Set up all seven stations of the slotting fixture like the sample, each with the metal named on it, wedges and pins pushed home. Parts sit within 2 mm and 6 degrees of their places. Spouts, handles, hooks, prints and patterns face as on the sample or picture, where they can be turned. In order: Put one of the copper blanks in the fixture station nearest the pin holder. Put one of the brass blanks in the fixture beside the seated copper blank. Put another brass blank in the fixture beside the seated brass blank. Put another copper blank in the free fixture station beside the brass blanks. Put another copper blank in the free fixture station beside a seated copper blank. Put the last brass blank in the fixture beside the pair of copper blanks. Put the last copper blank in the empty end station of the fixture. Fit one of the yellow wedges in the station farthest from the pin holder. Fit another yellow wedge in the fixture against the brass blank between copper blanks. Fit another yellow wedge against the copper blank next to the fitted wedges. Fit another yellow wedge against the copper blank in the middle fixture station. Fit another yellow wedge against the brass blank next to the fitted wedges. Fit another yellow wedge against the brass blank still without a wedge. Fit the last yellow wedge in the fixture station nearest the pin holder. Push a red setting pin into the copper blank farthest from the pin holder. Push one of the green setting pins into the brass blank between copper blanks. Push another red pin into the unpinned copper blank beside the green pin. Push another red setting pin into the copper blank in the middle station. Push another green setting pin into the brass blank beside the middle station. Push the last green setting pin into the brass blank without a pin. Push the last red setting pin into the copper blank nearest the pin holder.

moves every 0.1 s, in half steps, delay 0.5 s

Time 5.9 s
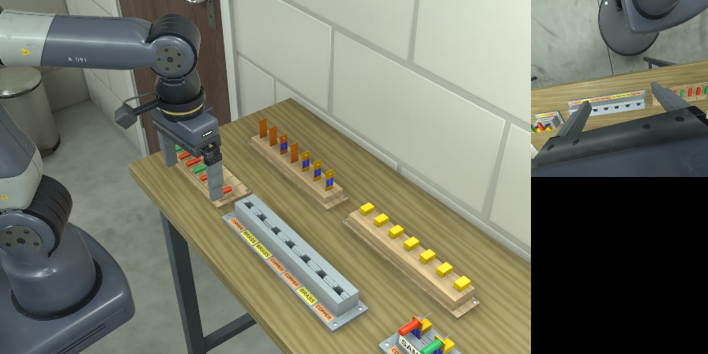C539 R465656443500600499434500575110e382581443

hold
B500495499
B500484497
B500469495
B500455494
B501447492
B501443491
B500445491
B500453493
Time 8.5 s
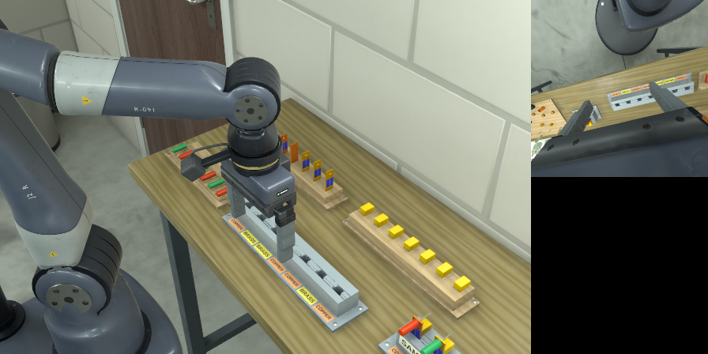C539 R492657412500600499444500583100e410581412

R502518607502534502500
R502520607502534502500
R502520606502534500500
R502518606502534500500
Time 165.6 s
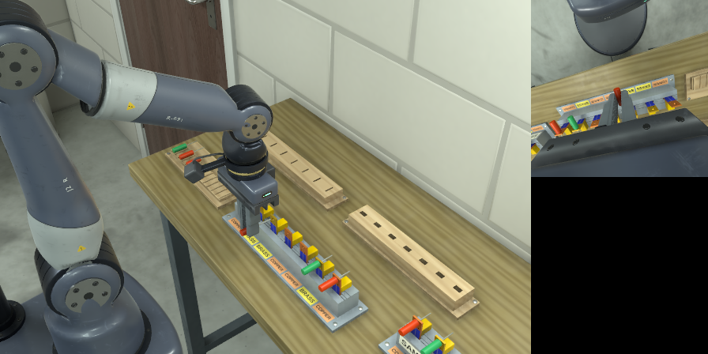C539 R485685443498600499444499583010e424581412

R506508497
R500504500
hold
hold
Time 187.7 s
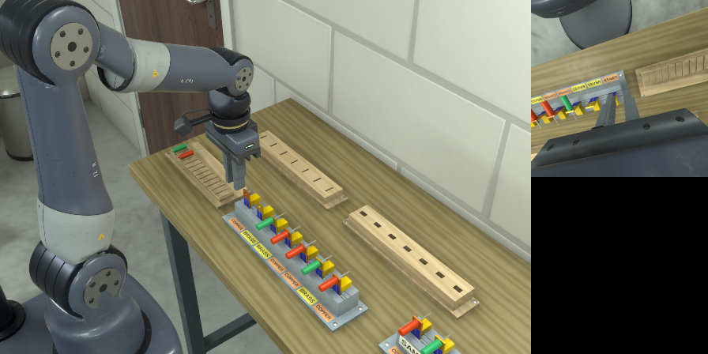C539 R477685477499600499444501583017e432582423

R447518585502500500500
R447518585
R450518581
R458518567
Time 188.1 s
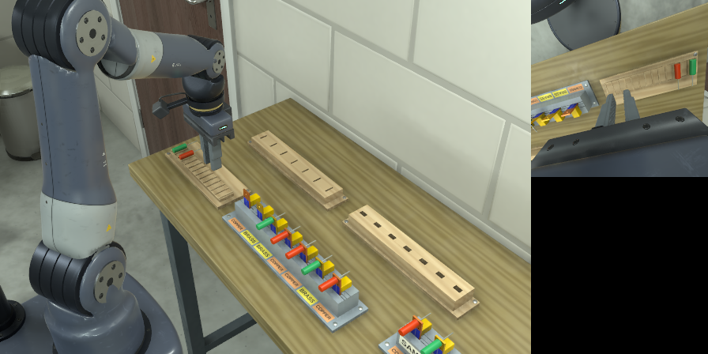C539 R465688496500600499444501583017e434584433

R469518551502500500500
R480518532
R489520516
R497520505
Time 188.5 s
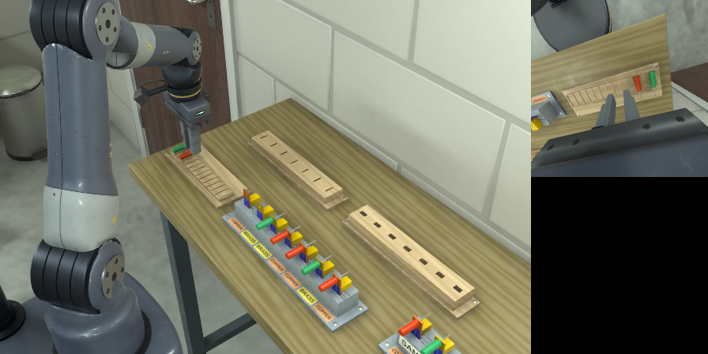C539 R453692515500600499444501583017e433588447

R500518498
R502516498
R502512498
hold
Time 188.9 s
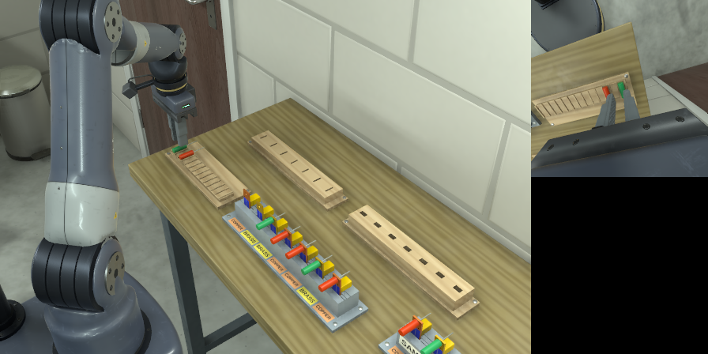C539 R446696526501600499444501583017e432593457

hold
hold
hold
hold
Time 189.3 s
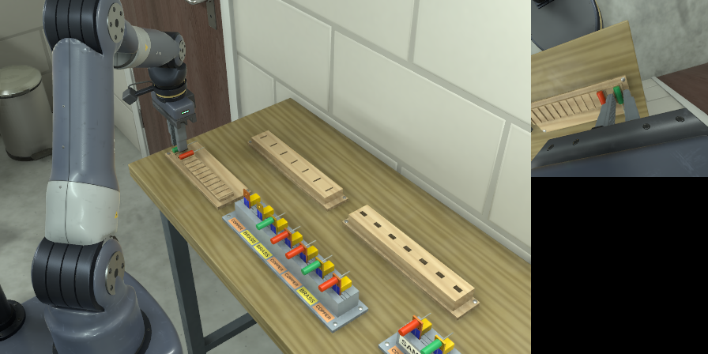C539 R445700528500600500444500583017e432594459

hold
R501498496
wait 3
R500498498500500500483
hold
hold
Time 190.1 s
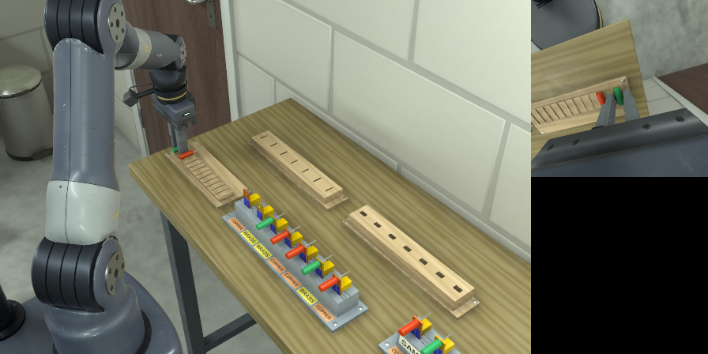C539 R445701528500600500444500583017e432595459

hold
R502494498
R502482498
R500476492
R502476479
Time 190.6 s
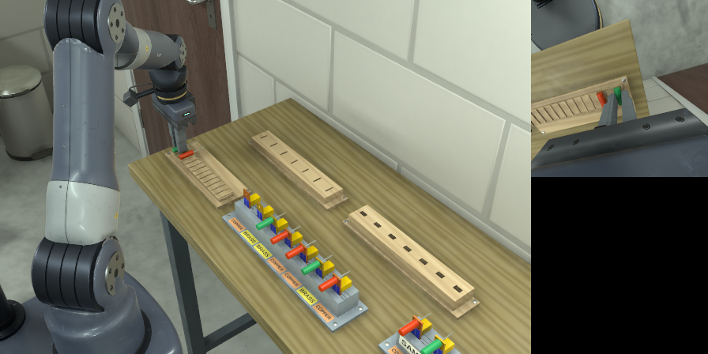C539 R445701527500600500444500583010e432594459

R506478458
R512480433
R518482411
R524482400
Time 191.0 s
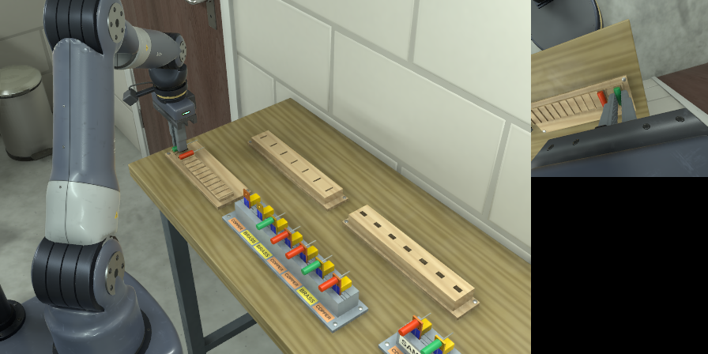C539 R445700527500600500444500583010e432594459

R527484397498500502500
R531486396
R538486399
R542486400
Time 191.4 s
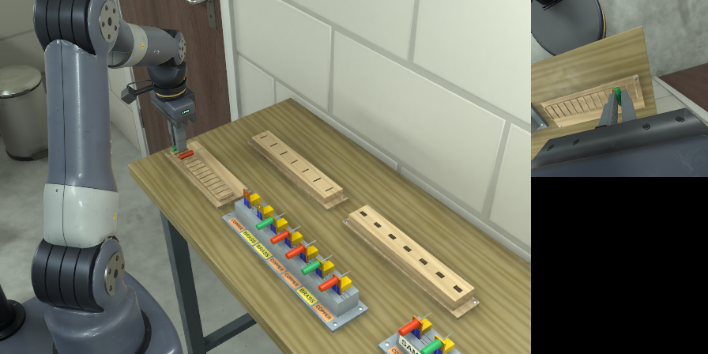C539 R446696521500600500444500583010e432590450

R548488401
R552490407
R558490408
R562490411498500500500
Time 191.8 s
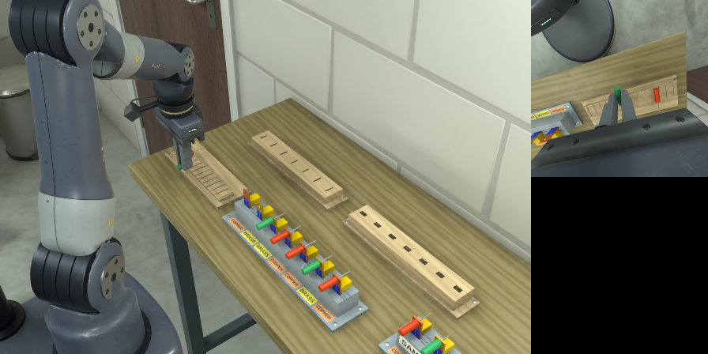C539 R452692498499600500444499583010e431583433

R562492419
R557494434
R544494451
R531496468
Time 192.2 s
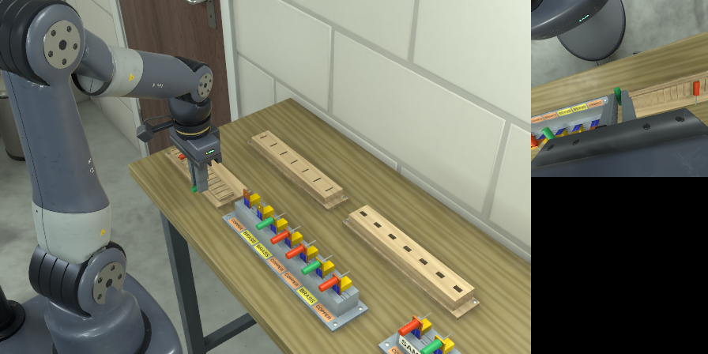C539 R462690477499600500444499583010e428581419

R517500484498500500500
R509504494
R504504499
R500502500
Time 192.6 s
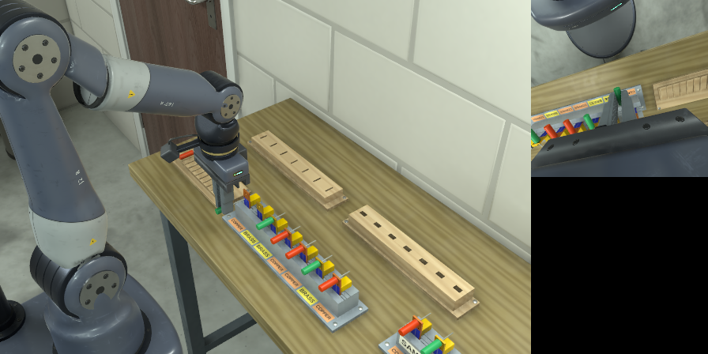C539 R475688460498600500444499583010e425581414

hold
hold
hold
hold
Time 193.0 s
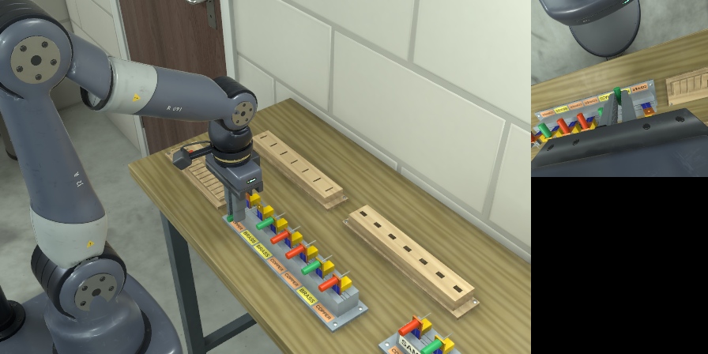C539 R479688456498600499444500583010e426581414

hold
R500500500
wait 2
R502500502
R505500503500500498500
R507500505
R509500504
R511500506
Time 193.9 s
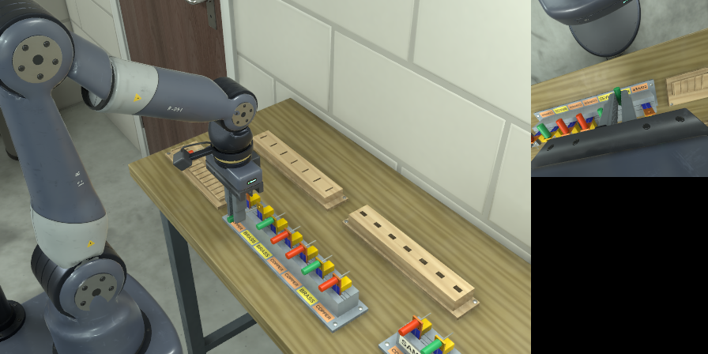C539 R479688456498600499444500583010e427581415

R509500506
R507500505
hold
hold
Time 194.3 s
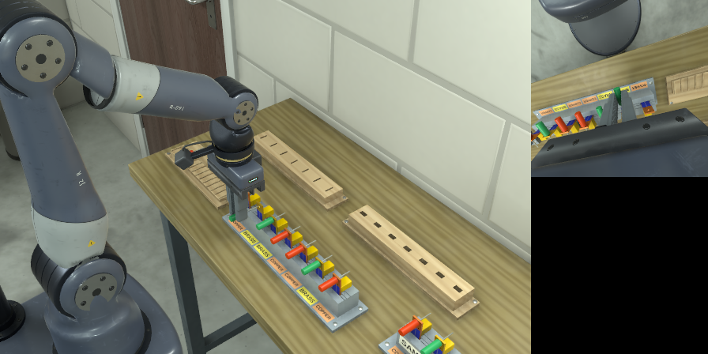C539 R480688457499600499444500583010e427581415

hold
R507500503
R514500508502500500500
R518500511
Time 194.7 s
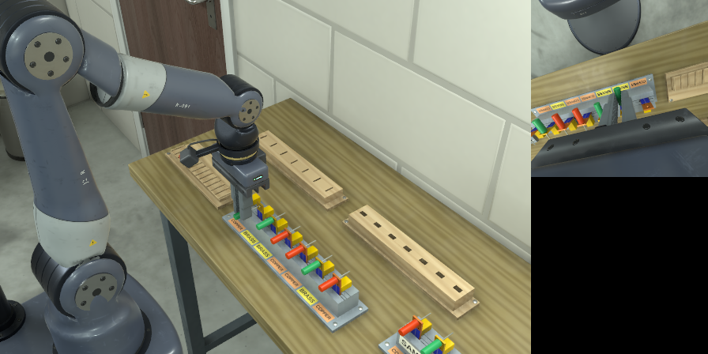C539 R482689458499600499444500583010e429581416

R518500511
R519500513
R518500511
R511500506
R509500504
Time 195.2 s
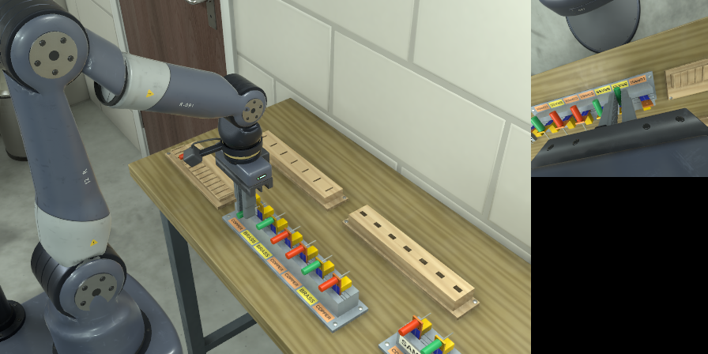C539 R484689459499600499444500583010e430581417

R507500503
R504500501
hold
hold
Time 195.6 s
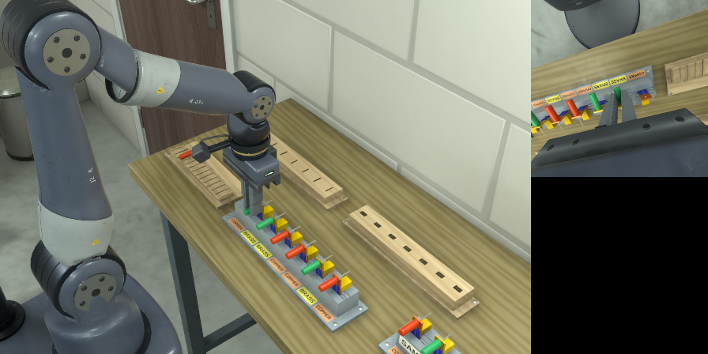C539 R486689461498600499444500583010e434581420

R504500501502500498510
R504500501502500498507
R502500500500500500500
hold
R500494500
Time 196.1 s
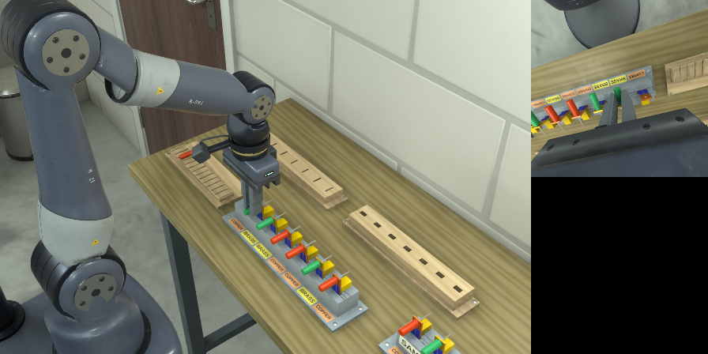C539 R486689461498600499444500583010e433581420

R500482500
R495476505
R488480514
R478488533
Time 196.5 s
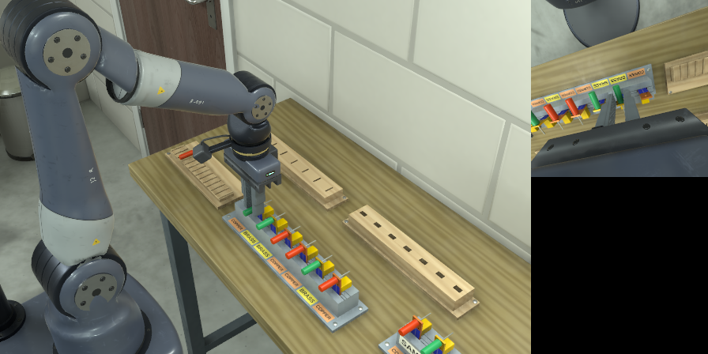C539 R487689461498600499444500583017e433581420

R466496557
R453502576
R447508585
R444512590502500500500
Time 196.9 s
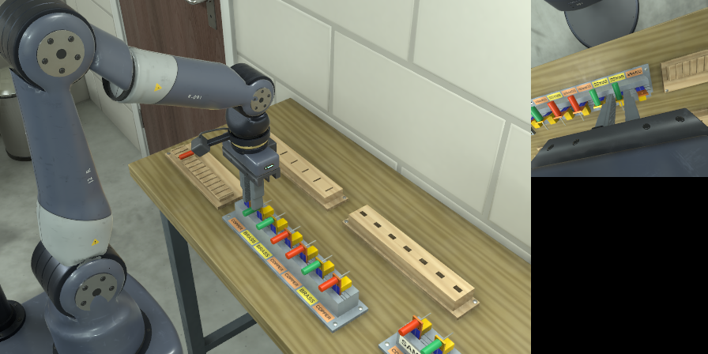C539 R486685462498600499444500583017e432581419

R444516592
R444518592502500500500
R444520590
R442522592
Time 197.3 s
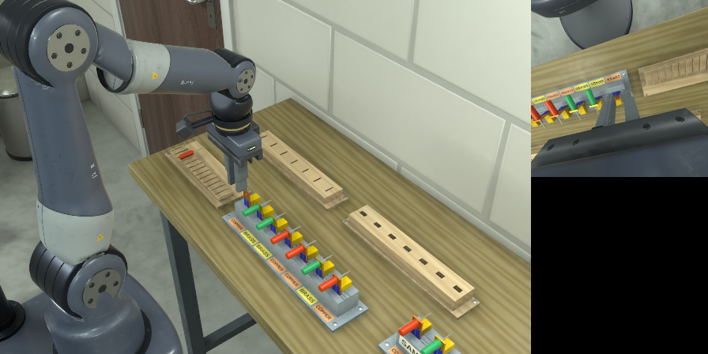C539 R478685475499600499444500583017e432581421

R444524592502500500500
R449524585
R457524571
R468524555
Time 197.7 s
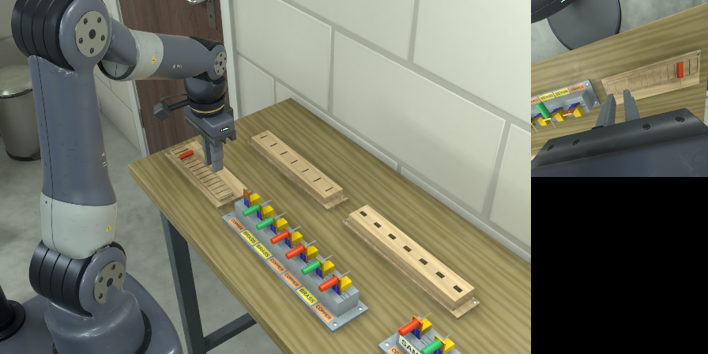C539 R467688493500600499444501583017e434583431

R478522537
R489520518
R497520505
R500516498
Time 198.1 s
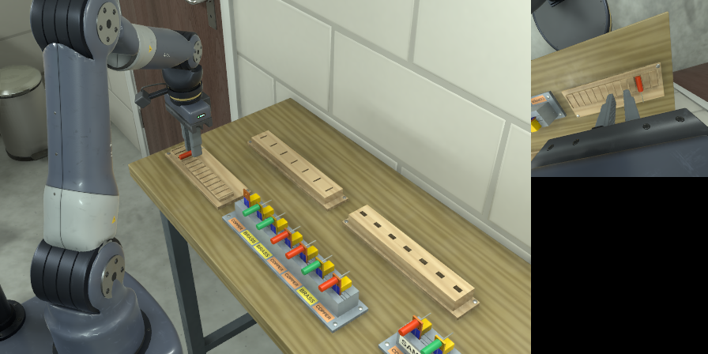C539 R453693514500600499444501583017e434588445

R499512496
R502508498
R502504498
hold
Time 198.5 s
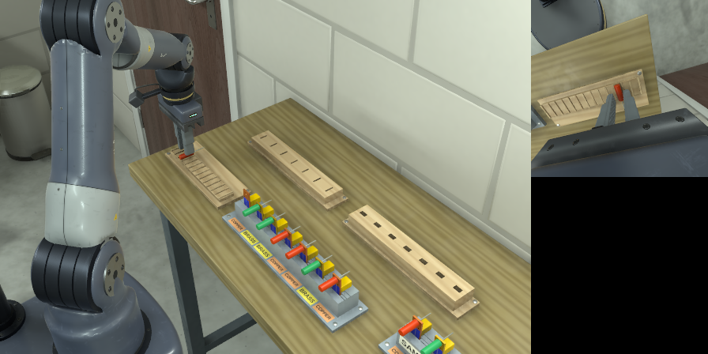C539 R449698521500600500444500583017e433591454

hold
hold
hold
hold
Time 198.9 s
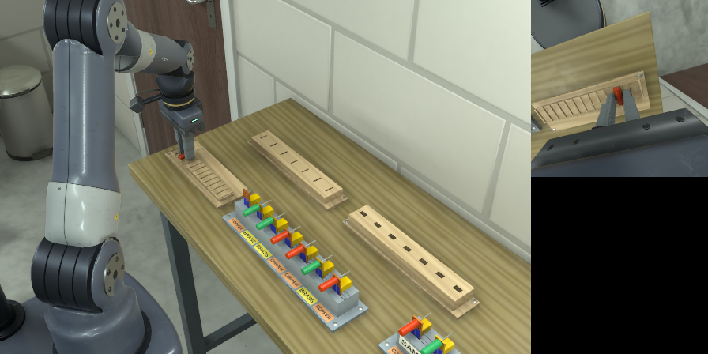C539 R449701521500600500444500583017e434592455

hold
R499498496
hold
hold
hold
R502498498500500500483
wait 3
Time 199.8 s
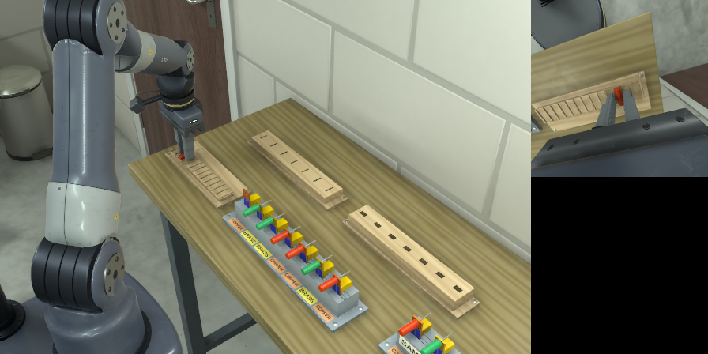C539 R449701521500600500444500583017e434592455

R500492498
R500482498
R500476492
R501478482
R503478461
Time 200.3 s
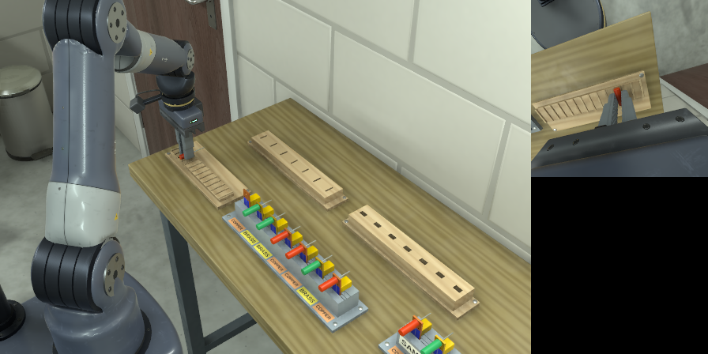C539 R449701521500600500444500583010e434592455

R505478438
R509480419
R513482408498500500500
R519484405
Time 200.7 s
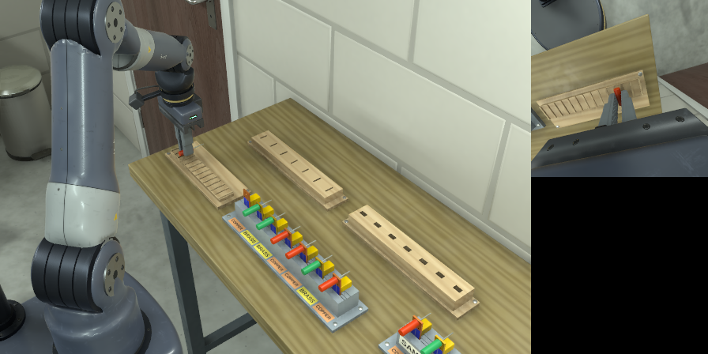C539 R449698521500600500444500583010e433591453

R525484406
R532486409
R538486411498500502500
R545488414
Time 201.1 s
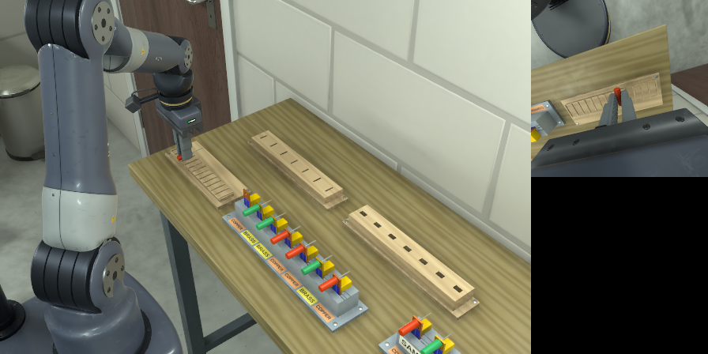C539 R450694509500600500444500583010e432586442

R553488417
R555490426
R550492442
R541494458
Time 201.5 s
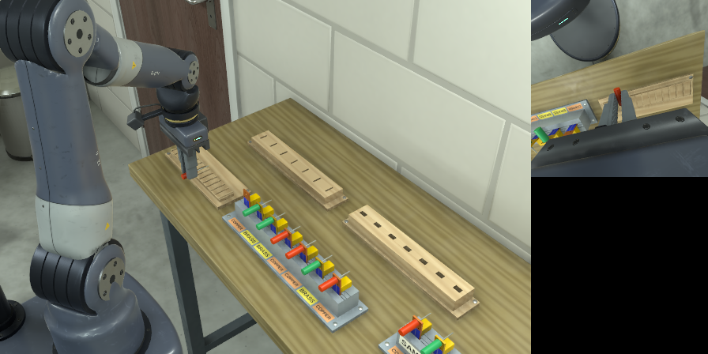C539 R456691489500600500444500583010e429582426

R527496472498500500500
R515500485
R507504495
R502504500
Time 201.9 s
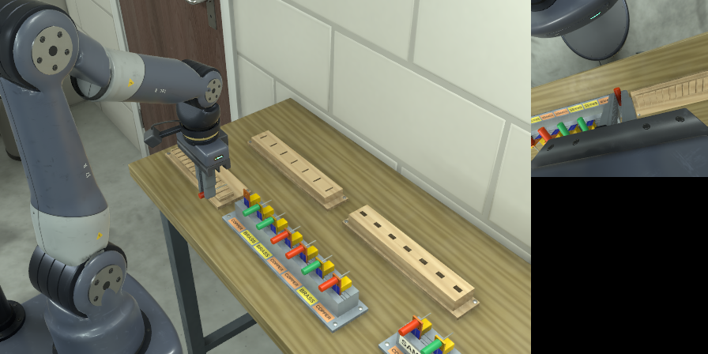C539 R466688471498600500444499583010e427581417

R500502500
hold
hold
hold
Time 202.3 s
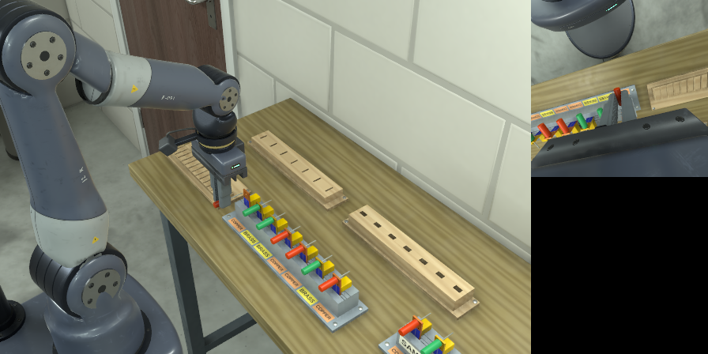C539 R473688465498600499444500583010e427581415

hold
R500500500
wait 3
R502500500
R504500501500500498500
R507500505
R509500506
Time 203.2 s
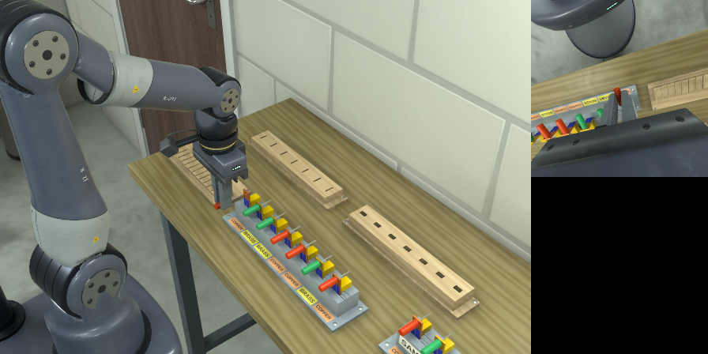C539 R473688465498600499444500583010e427581416

R511500506502500500500
R511500506
hold
hold
hold
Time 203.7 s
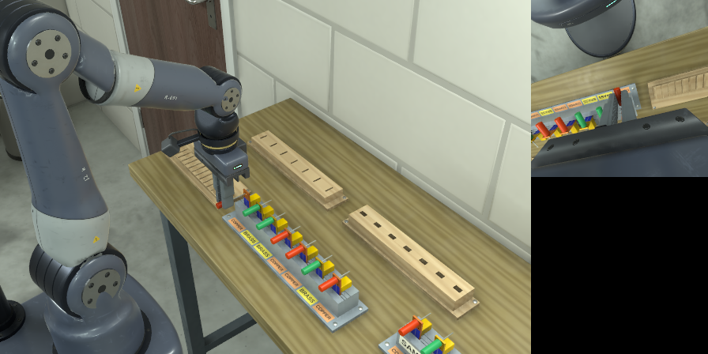C539 R474688466499600498444501583010e428581417

R507500503
R514500508
R518500511
R521500512
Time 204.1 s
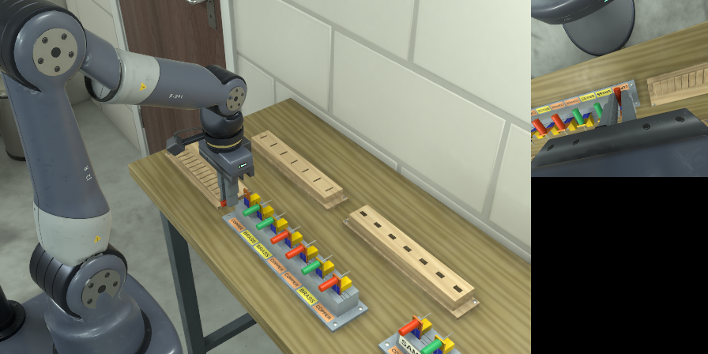C539 R475689467499600499444500583010e429581418

R521500512
R518500511
hold
hold
R507500503
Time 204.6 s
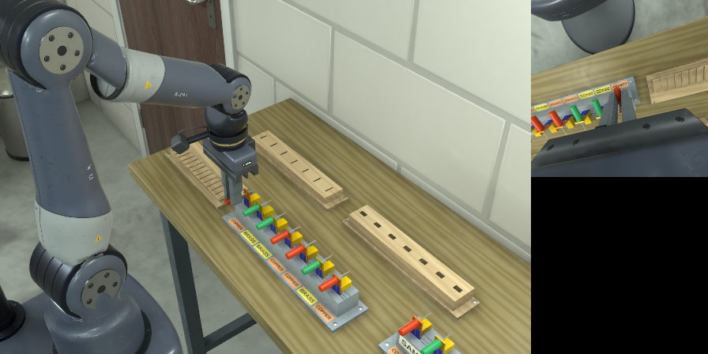C539 R478689469499600499444500583010e431581420

R504500501
hold
hold
R504500501502500500518
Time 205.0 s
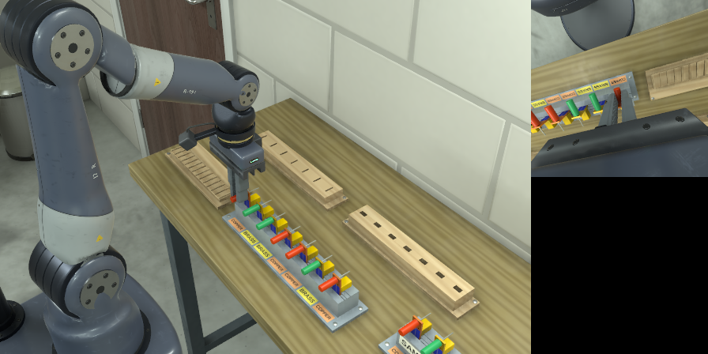C539 R480689470498600498444500583010e433582422

hold
R502500500500500498500
hold
hold
hold
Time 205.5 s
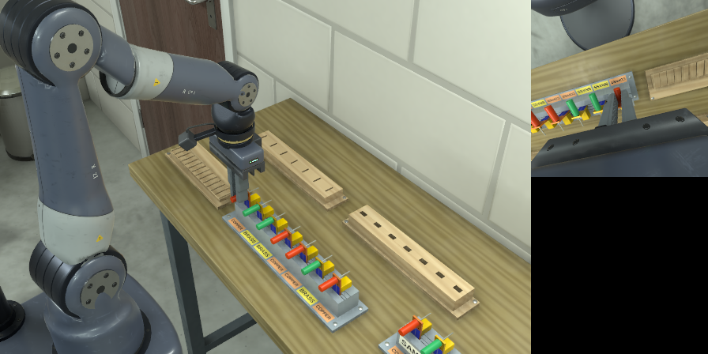C539 R480689470498600499444500583010e433582422

R500492500
R500480500
R495468505
R487460515
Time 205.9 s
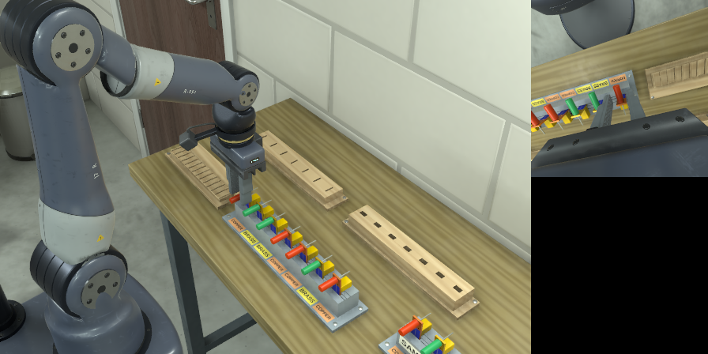C539 R480689470499600499444500583028e433582422

R470454534
R452452558502500500500
R442450570
R442452568
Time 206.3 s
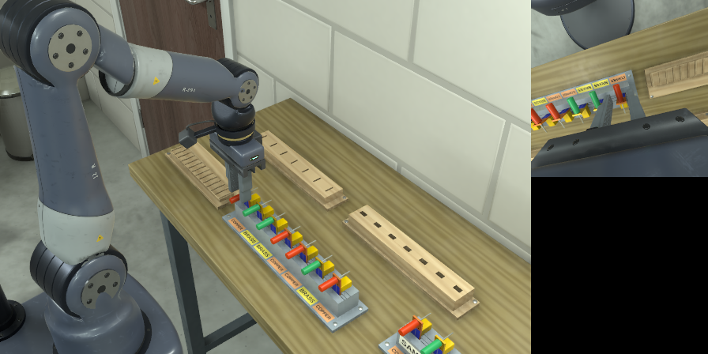C539 R480687470499600499444500583028e432581421

R453458554500500500500
R470466534
R485476517502500500500
R495488507
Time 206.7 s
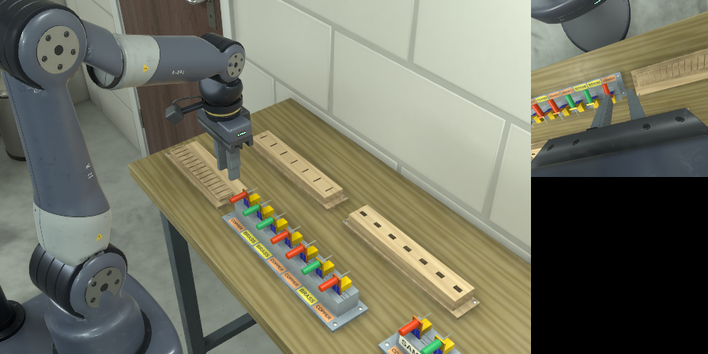C539 R475679476499600499444501583028e428581419

R498496502
hold
hold
hold
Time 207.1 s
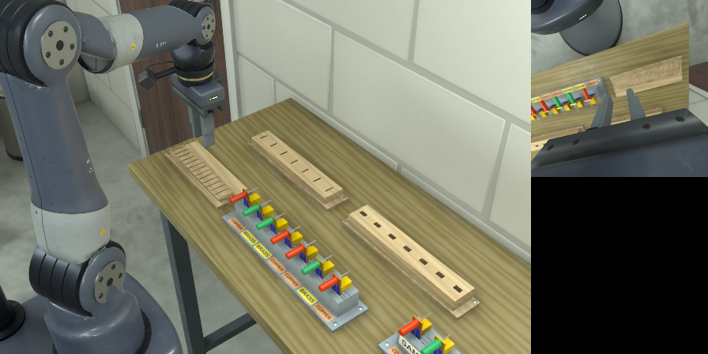C539 R464668489500600499444501583028e427581420

hold
hold
hold
hold
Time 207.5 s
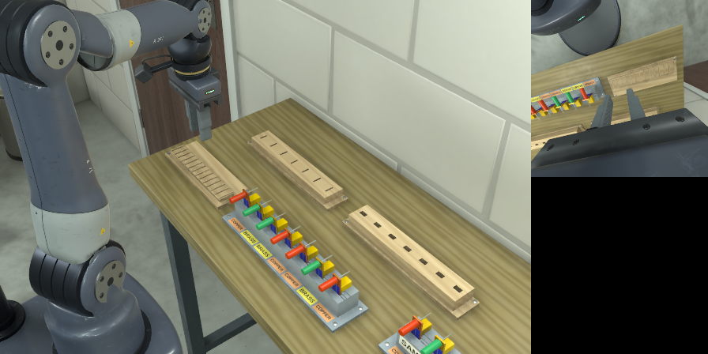C539 R463667491500600500444500583028e427581419

hold
hold
hold
hold
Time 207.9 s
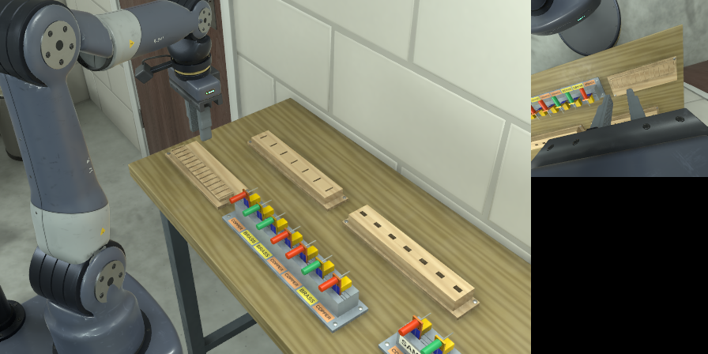C539 R463667491500600500444500583028e427581419

hold
hold
hold
hold
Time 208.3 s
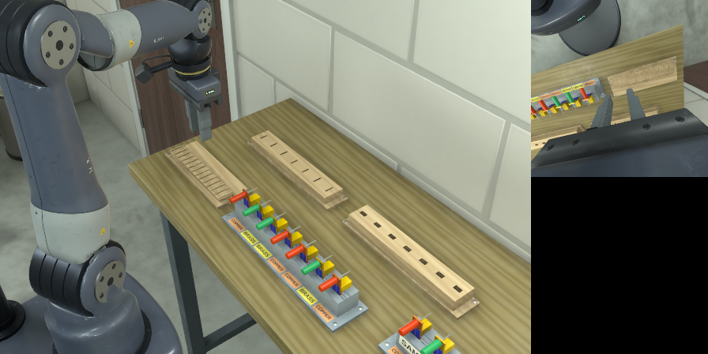C539 R463667491500600500444500583028e427581419

done
